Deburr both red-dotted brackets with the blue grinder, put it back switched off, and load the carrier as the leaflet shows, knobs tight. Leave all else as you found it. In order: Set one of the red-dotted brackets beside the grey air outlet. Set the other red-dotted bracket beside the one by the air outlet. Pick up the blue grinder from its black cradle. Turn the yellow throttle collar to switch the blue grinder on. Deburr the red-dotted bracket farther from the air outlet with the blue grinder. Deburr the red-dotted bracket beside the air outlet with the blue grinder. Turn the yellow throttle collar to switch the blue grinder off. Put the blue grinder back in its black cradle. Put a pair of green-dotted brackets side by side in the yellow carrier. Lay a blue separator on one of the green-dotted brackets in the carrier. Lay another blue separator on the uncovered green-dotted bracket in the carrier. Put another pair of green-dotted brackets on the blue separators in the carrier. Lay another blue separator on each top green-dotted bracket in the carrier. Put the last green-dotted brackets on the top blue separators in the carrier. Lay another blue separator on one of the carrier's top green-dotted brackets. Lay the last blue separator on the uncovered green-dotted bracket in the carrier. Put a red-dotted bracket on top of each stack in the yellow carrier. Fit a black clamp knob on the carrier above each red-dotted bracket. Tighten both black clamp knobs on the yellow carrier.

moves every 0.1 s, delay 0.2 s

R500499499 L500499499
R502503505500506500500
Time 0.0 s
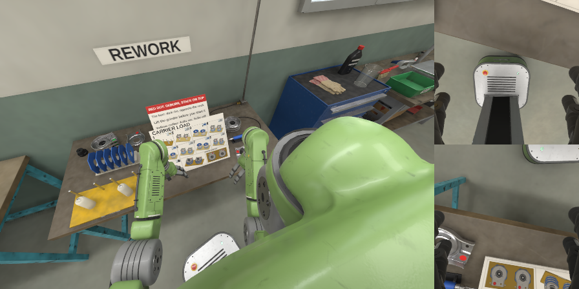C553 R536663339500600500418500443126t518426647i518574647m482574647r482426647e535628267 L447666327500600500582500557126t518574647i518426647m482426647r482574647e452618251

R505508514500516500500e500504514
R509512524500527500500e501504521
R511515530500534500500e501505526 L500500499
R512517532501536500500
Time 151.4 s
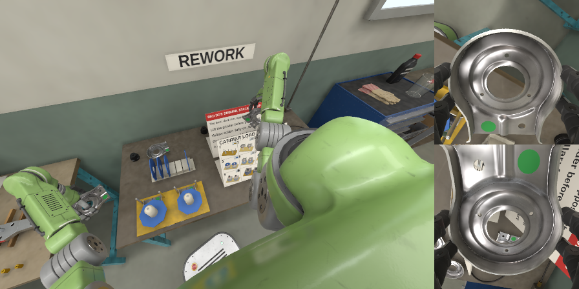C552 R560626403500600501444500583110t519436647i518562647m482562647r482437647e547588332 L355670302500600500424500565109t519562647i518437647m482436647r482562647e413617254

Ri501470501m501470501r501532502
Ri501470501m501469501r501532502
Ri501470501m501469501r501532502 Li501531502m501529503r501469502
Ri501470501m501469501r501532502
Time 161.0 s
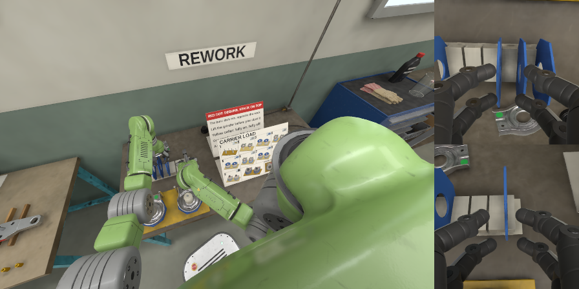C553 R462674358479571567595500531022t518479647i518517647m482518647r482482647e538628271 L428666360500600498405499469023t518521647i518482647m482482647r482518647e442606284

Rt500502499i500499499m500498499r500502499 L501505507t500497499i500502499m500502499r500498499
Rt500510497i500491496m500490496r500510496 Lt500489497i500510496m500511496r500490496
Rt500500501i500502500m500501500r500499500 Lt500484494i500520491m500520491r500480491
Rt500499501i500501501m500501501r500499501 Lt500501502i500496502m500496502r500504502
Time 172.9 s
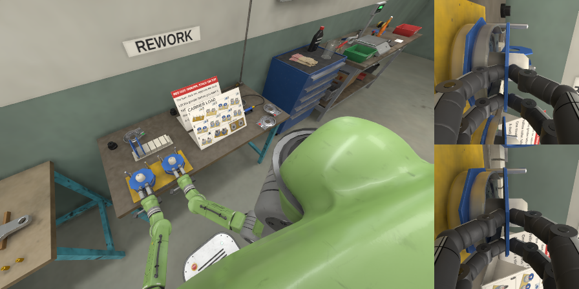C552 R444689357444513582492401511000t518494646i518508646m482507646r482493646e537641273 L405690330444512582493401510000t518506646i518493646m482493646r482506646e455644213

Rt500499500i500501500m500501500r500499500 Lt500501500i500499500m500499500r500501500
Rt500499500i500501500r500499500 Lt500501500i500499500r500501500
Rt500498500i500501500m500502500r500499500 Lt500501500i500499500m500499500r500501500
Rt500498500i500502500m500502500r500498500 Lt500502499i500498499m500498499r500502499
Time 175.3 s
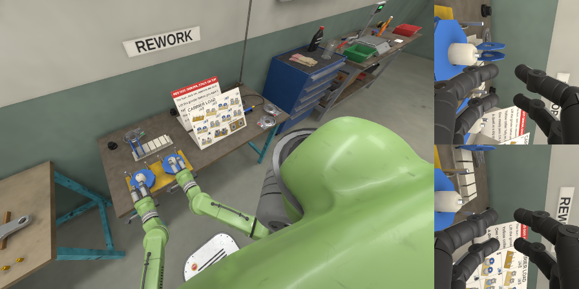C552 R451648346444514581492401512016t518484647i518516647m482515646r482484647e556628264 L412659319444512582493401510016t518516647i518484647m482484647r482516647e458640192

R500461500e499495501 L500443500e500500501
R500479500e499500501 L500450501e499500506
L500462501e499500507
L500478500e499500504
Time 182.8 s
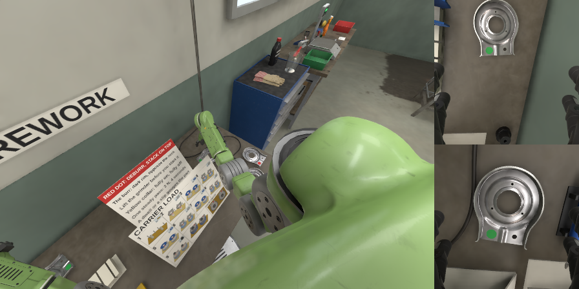C553 R489686390503600504584500445126t518426647i518574646m482574646r482426647e518620316 L341652249474597498414478547126t518574646i518426647m482426647r482574647e424623227

L478558478501497491500
R500500499 L479557478501497491500
L481555480501497492500
L485548485501497495500
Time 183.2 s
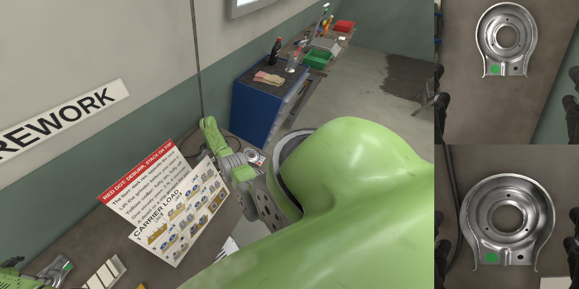C553 R491698391500600499578499437126t518426647i518574646m482574646r482426647e518621320 L331679238492600498410493542126t518574646i518426647m482426647r482574647e410624224

L490538490501498497500
L496522496
L499507499
hold
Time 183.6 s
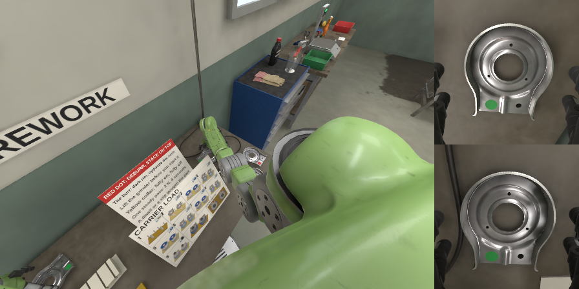C552 R491698391500600500578500437126t518426647i518574646m482574646r482426647e519621320 L326698232502600500408502539126t518574646i518426647m482426647r482574647e401620223

hold
hold
hold
R501507499500504500500t500505500i500495500m500495500r500505500 L501506500500503500500t500495500i500505500m500505500r500495500
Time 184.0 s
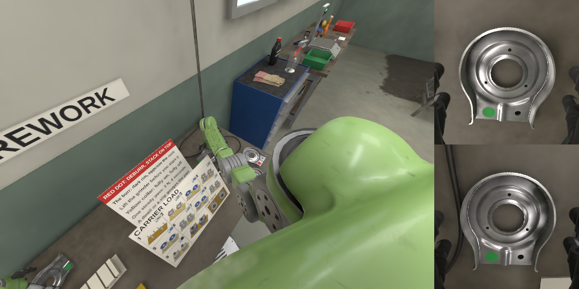C553 R491698391500600500578500437126t518426647i518574646m482574646r482426647e518621320 L325698232500600500408500539126t518574646i518426647m482426647r482574647e401621223

R502514498500507500500 L501513500500507500500
R502516498t500504500i500495500m500495500r500505500 L501515500t500495500r500495500
R502513499501502500500t500503500i500495500m500496500r500504500 L501512500t500497500i500503500m500504500r500496500
R501508499t500503500i500495500m500495500r500505500 L501507500t500497500i500504500m500504500r500495500
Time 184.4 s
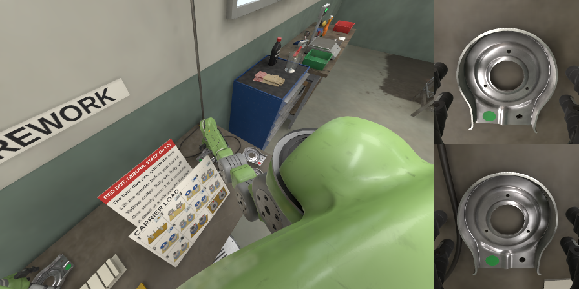C553 R491702391500600499574499433122t518431647i518569647m482569647r482431647e518621321 L325702233501600500410501545122t518569647i518431647m482431647r482569647e399620223

R501504499t500503500i500496500m500496500r500504500 L501503499t500498500m500504500r500496500
Rt500503500i500501500m500501500r500505500 L501500499t500497500i500503500m500504500r500496500
R502501499t500504500i500501500m500501500r500506500 Lt500497500i500504500m500499500r500501500
Rt500504500r500501500 Lt500498500
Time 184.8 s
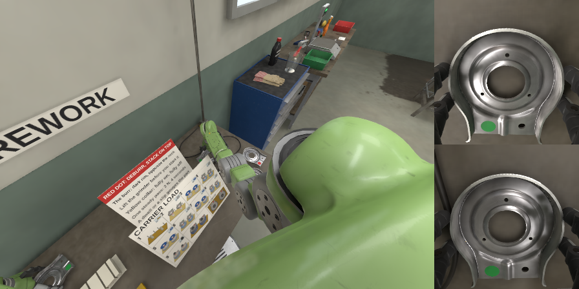C553 R491705391500600500573500432115t518434647i518565647m482566646r482434646e518622321 L325705233500600500411501545115t518565647i518434647m482434647r482565647e399620223

Rt500504500 L501499500t500498501i500505501m500507501r500492501
Rt500505500 Lt500489502i500517503m500520503r500480503
Lt500481502i500529503m500531502r500470502
Lt500480502i500532502m500532502r500468502
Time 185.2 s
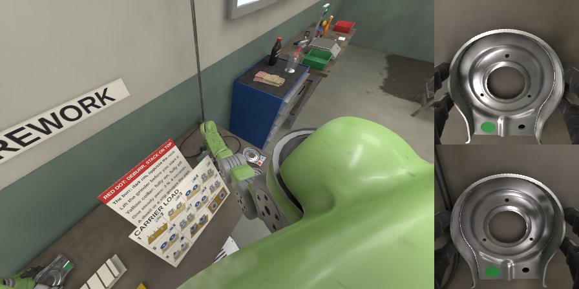C553 R491705391500600501574500432114t518436646i518566647m482567646r482435646e518622321 L325705233500600500411500545111t519563647i518436647m482436647r482564647e399620223

Rt500506502i500489502m500488502r500513502
Rt500514503i500477503m500476504r500525503
Rt500522502i500467502m500466502r500535501 L502498500
Ri500468502r500534501
Rm500468502
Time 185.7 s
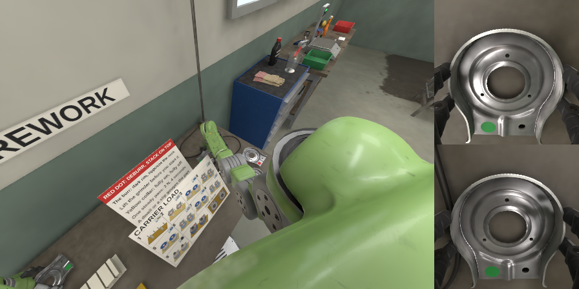C552 R491705391500600501574501432110t518437647i518564647m482565647r482437646e518622321 L325705233500600500411500545109t519562647i518437647m482437647r482563647e399620223

hold
Rt500522501i500468501r500534501
R501491499m500467502 L502489501
R500475498499501500500 L505473504501499501500
R496455498501504501500 L510458510502496503500
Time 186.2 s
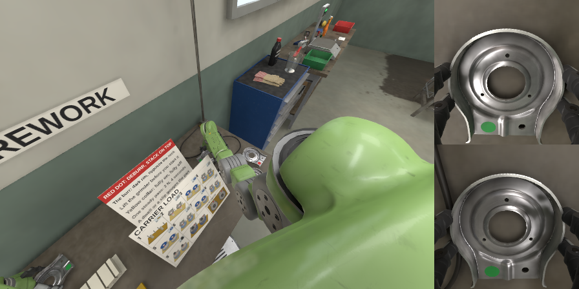C553 R492704390500600500574500432108t519439647i518563647m482564647r482438646e519622320 L326704233500600499411501545109t519562647i518437647m482437647r482563647e400621223

R492440495502507501500 L519450517504491504500e529516502
R489433491503510502500 L526445523506488505500e531517503
R487432491503511502500 L529444527507487505500e529512504
R485433491502511502500e496489499 L530445530508486504500e526505504
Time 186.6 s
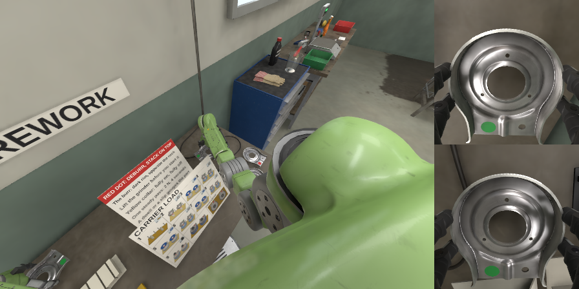C553 R489686388499600503569502427108t519439647i518563647m482564647r482438646e519622316 L331688238495600503407494537109t519562647i518437647m482437647r482563647e409625223

R484433491502511503500 L530446531508486504500
R484434491502511503500 L530447531508486504500
R485433491502511503500 L530446530508486504500
R484432489502512503500 L530445529509487503500
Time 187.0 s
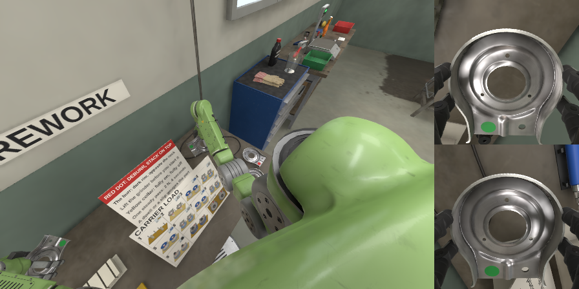C553 R482658384496600508554509416108t519439647i518563647m482564647r482438646e517617312 L344664252484598513402482514109t519562647i518437647m482437647r482563647e423631225

R482434487502514504500 L530445529510487503500
R475442482501519505500 L530446530510486502500
R465453476499526505500 L531447532510486502500
R457469472497531506500 L534453535510485500500
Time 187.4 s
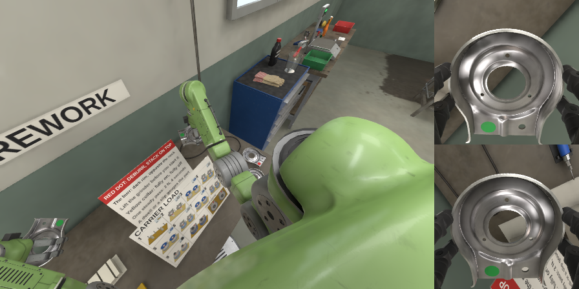C553 R473632379493599512534514407108t519439647i518563647m482564647r482438646e513606312 L355642265475595521403477491109t519562647i518437647m482437647r482563647e428628227

R453484470496533506500 L538462539510484497500
R453494469496534506500 L541473543509482494500
R454497469495533506500 L544485547507481491500
R457498471495532505500 L546494548506480488500
